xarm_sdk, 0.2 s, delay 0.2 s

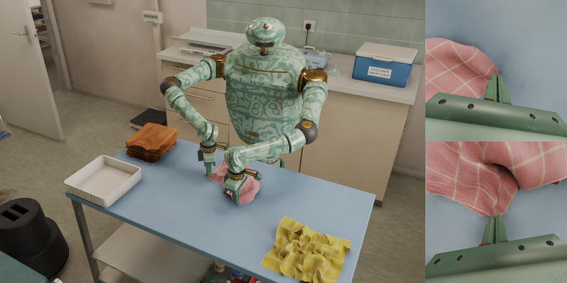R 481 -67 27, 0 0 -100, 80 60 0, 2. L 583 116 27, -3 -1 -100, 100 3 -3, 2. Base. Camera 1613 611 1001, -74 -43 -52, -49 87 -2
right.set_servo_cartesian([480.5, -67.1, 27.3, 180.0, -0.3, 127.0])
right.set_gripper_position(15)
left.set_servo_cartesian([582.9, 116.1, 27.0, -178.2, 0.5, 91.7])
left.set_gripper_position(14)
base.move(0.0, 0.0, 0.0)

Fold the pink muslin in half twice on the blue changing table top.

right.set_servo_cartesian([484.8, -73.5, 65.5, 179.1, 0.6, 127.4])
right.set_gripper_position(11)
left.set_servo_cartesian([580.4, 119.1, 64.4, -180.3, 0.6, 93.8])
left.set_gripper_position(17)
